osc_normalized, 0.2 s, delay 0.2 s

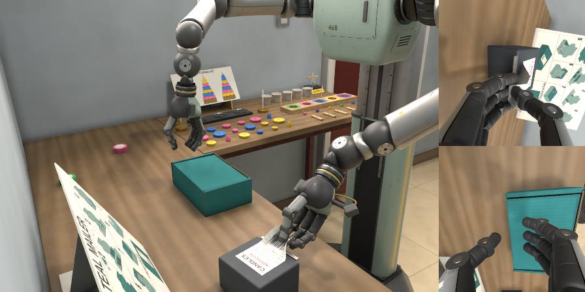R 658 -153 155, 14 -2 -99, -98 12 -14, 33, tips 0 -26 145, 23 24 147, 0 25 146, -23 25 147. L 677 306 87, 81 6 -58, 58 4 82, 0, tips 0 7 144, 23 0 144, 0 -7 147, -23 1 144. Base. Camera 1156 790 566, -51 -77 -37, -82 57 -5

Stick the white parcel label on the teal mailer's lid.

[0.000, 0.000, 0.000, 0.000, 0.000, 0.000, 0.47, 0.000, 0.000, 0.000, 0.000, 0.000, 0.000, 0.000, 0.000, 0.000, 0.000, 0.000, 0.000, 0.021, 0.001, 0.122, 0.000, 0.000, 0.000, 1.00, 0.000, 0.000, 0.000, 0.000, 0.000, 0.000, 0.000, 0.000, 0.000, 0.000, 0.000, 0.000, 0.000, 0.000, 0.000]
